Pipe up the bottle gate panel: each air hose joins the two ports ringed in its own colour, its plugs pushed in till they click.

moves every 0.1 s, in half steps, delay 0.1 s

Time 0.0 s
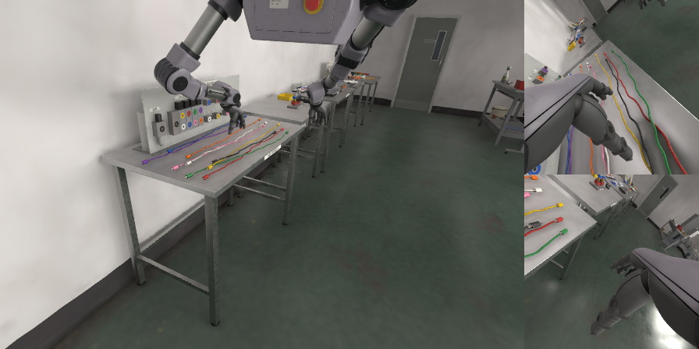C526 R574601615500600500544500590096t515488623i526605624m505606625r484606622l460602603e580507525 L473600580500600500456500410096t515512623i526395624m505394625r484394622l460398603e428530488

hold
Rm500498500
Rm500481499r501490501l500498501
Rm500456485r504458494l505476507
Rm500445462r505437467l511447495
Ri500499500m500459456r503449447l512440467
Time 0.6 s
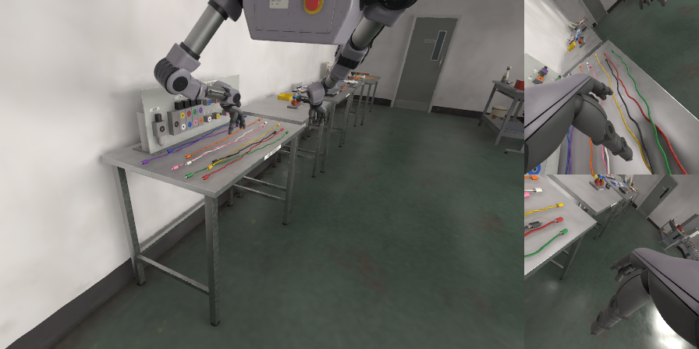C526 R574601615500600500544500590086t515488623i526605624m505572617r487577620l464587609e580507525 L473600580500600500456500410096t515512623i526395624m505394625r484394622l460398603e428530488

Rm500483469r501478457l507462454
Rm500496487r500496479l501490466
Ri500501500m500499494r500499493l499502485
Ri500499501m500500496r500500495l500501494
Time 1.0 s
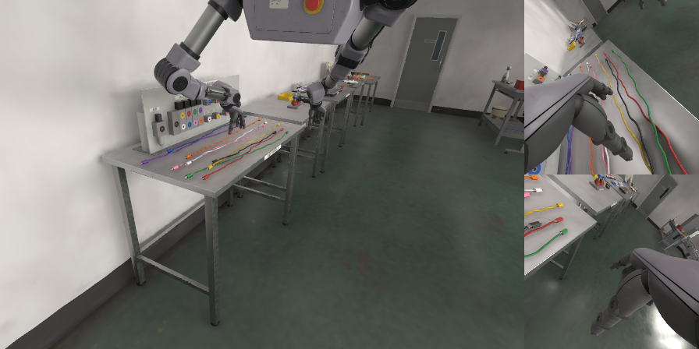C526 R574601615500600500544500590071t515488623i526604625m505544578r489539570l473537564e580507525 L473600580500600500456500410096t515512623i526395624m505394625r484394622l460398603e428530488

R500498500t500503501i499492501m500500497l500500496
R500494500t500507501i499488501
R500492500t500510501i499488500
Rt500511500i499490495
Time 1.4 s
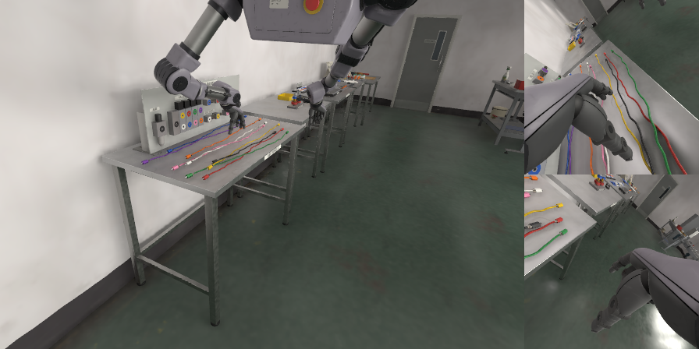C526 R574600615500600500544500590061t515493624i525594626m505544575r489540566l473538560e581505526 L473600580500600500456500410096t515512623i526395624m505394625r484394622l460398603e428530487

Rt500510498i499490491
Rt500510493i499490487
Rt500511489i499491489
Rt500510486i499491493
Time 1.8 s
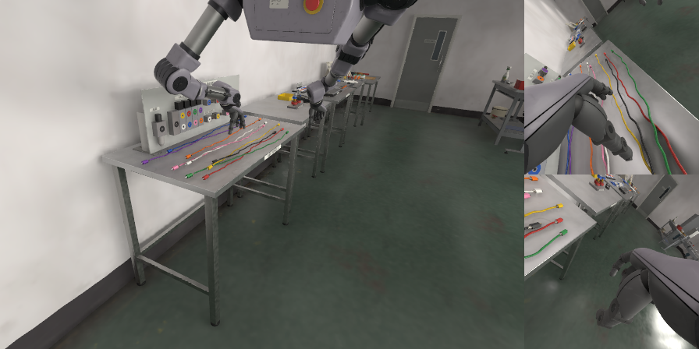C526 R574600615500600500544500590039t515507620i524580614m505544575r489540566l473538559e581503527 L473600580500600500456500410096t515512623i526395624m505394625r484394622l460398603e428530487

Rt500510490i499490497
Rt500510495i499490499
Rt500511499i499495500
Rt500505500i499495500
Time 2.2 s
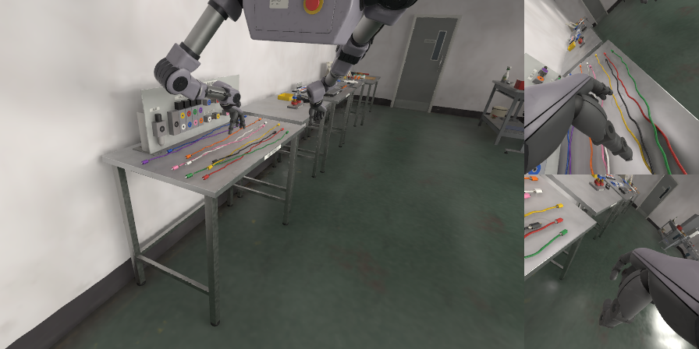C526 R574600615500600500544500590020t515520608i523568610m505544575r489540566l473538559e581503527 L473600580500600500456500410096t515512623i526395624m505394625r484394622l460398603e428530488

R503502501502502499500t500502500
R508504503504504500500t500501500i500498500
R515506505507506501500t500502500
R525508507510510503500t500504500
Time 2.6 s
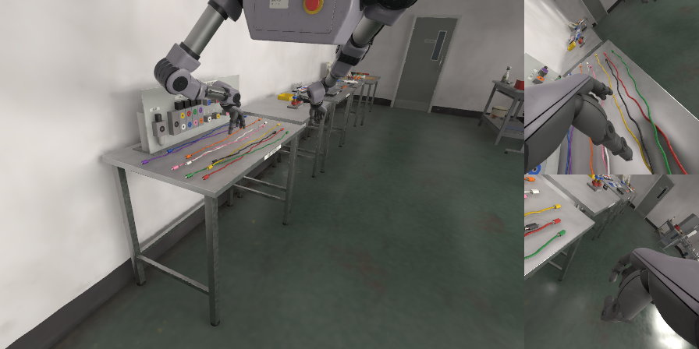C526 R575600615500600502546498589014t515525609i522564610m505544575r489540566l473538559e581504527 L473600580500600500456500410096t515512623i526395624m505394625r484394622l460398603e428530488

R533510508514514503500t500502499i500497499m500500499
R539512506518516501500t500500499i500500499
R546512507520518503500t500501500i500501500
R552514505523518504500
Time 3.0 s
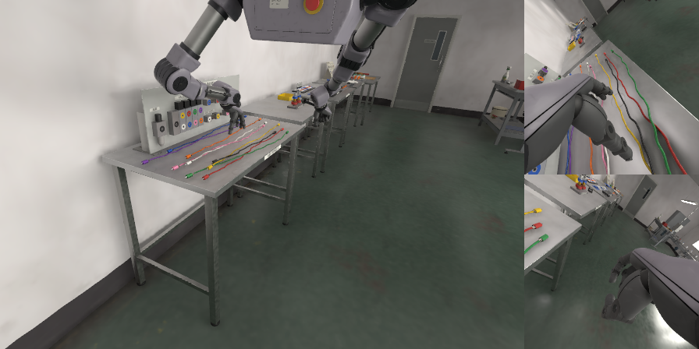C526 R582602617499599513555490583011t515527608i522563609m505544574r489540566l473538559e582508524 L473600580500600500456500410096t515512623i526395624m505394625r484394622l460398603e428530488

R558516500526520505500m500500501
R564514498530520505500
R568514492531520507500
R574514485533520508500
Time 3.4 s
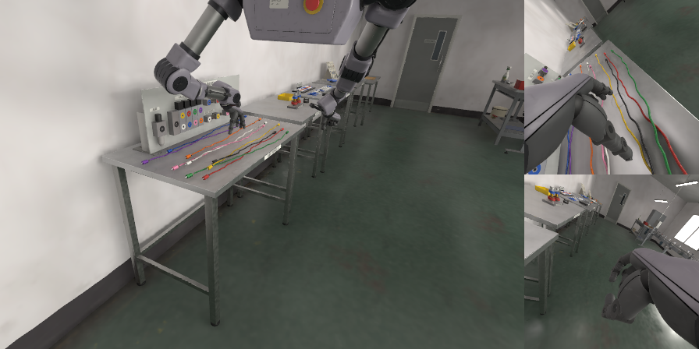C526 R595605618498594533567477570011t516528609i523565609m505544574r489540566l473538559e584517518 L473600580500600500456500410096t515512623i526395624m505394625r484394622l460398603e428530488

R576510480535518507500
R573508468536514509500
R573506457534512510500
R570504450532508511500
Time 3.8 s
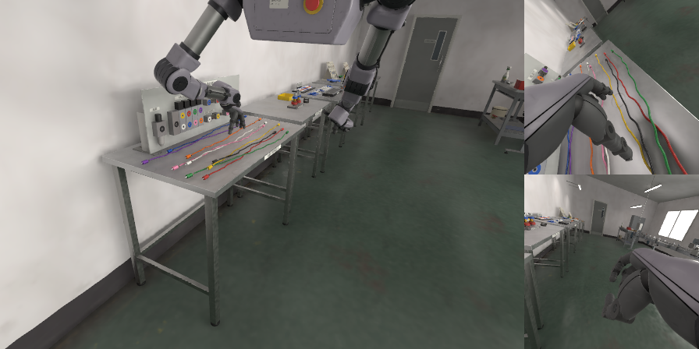C526 R611607614497583556577466554011t516528609i523565609m505544575r489540566l473538559e587527508 L473600580500600500456500410096t515512623i526395624m505394625r484394622l460398603e428530488

R566500443533504513500
R562500430530502516500
R554498420526498517500e500546414
R547494414522496517500e497540413
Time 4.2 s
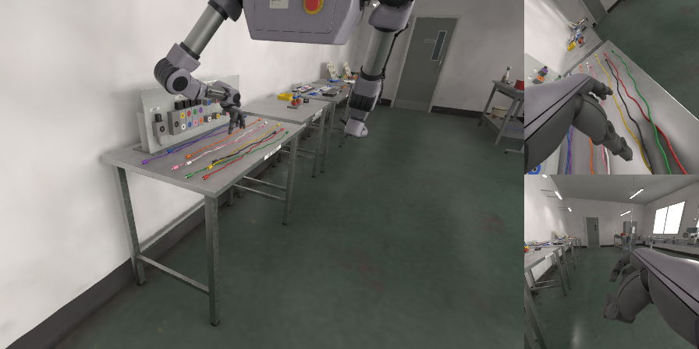C526 R625607601490568573582464545011t516528609i523565609m505544575r489540566l473538559e589538492 L473600580500600500456500410096t515512623i526395624m505394625r484394622l460398603e428530488

R539492411516494519500e497536408
R534492402510490520500e501530402
R529492396503488523500
R523492391495488524500
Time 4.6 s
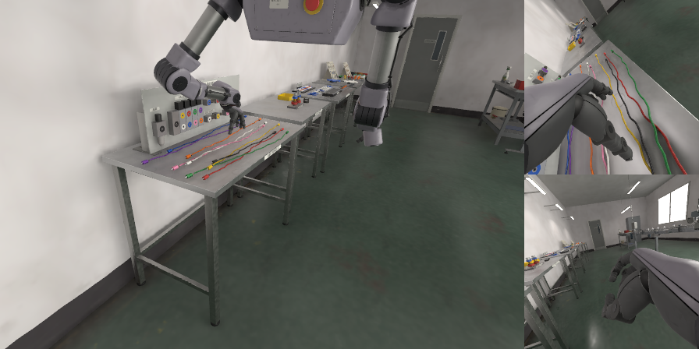C526 R633605581476558578583471547011t516528609i523565609m505544575r489540566l473538559e589546472 L473600580500600500456500410096t515512623i526395624m505394625r484394622l460398603e428530488

R520494389488490524500
R516496384480492525500
R517496381474496526500
R518494378469502524500
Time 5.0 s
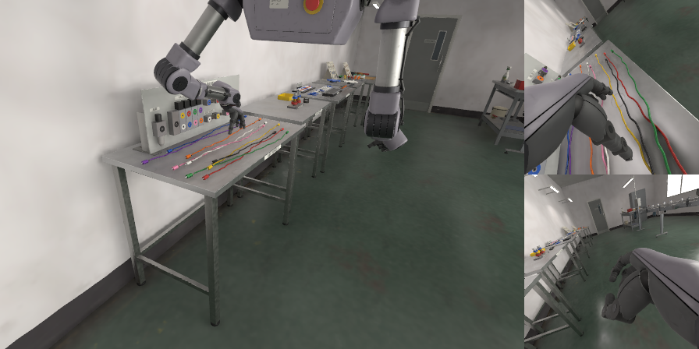C526 R637604556460561568583492555011t516528609i523565609m505544575r489540566l473538559e591549450 L473600580500600500456500410096t515512623i526395624m505394625r484394622l460398603e428530488

R518490378463508519500
R519484380461514516500
R521478388462518513500
R524472393464524508500
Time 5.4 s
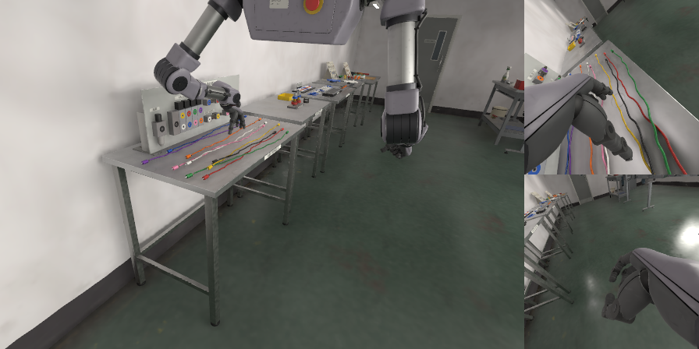C526 R641602529456573553586518547011t516528609i523565609m505544575r489540566l473538559e594545429 L473600580500600500456500410096t515512623i526395624m505394625r484394622l460398603e428530488

R525466401467528503500
R522460409470532499500
R523454419474532495500
R523448428481532490500
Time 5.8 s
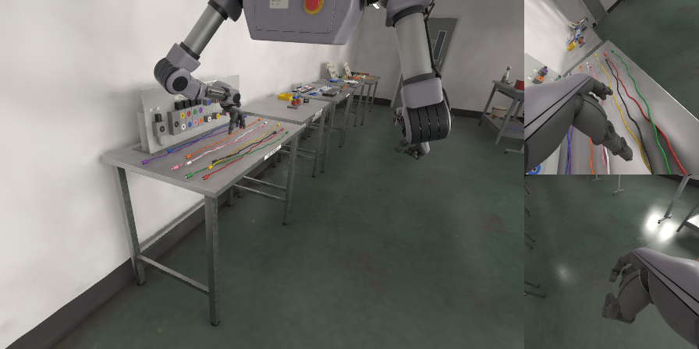C526 R646594507466584542594528521011t516528609i523565609m505544575r489540566l473538559e598538412 L473600580500600500456500410096t515512623i526395624m505394625r484394622l460398603e428530488

R521444435485534489500
R518444443488532487500
R515444453493530488500
R512446461497528486500
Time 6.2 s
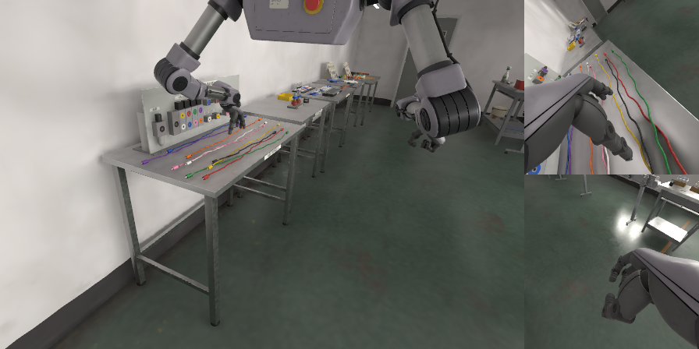C526 R651582494483590540598520496011t516528609i523565609m505544575r489540566l473538559e603529400 L473600580500600500456500410096t515512623i526395624m505394625r484394622l460398603e428530488

R509450468499524487500
R507454474502520488500
R506462478503516490500
R506468483503514490500
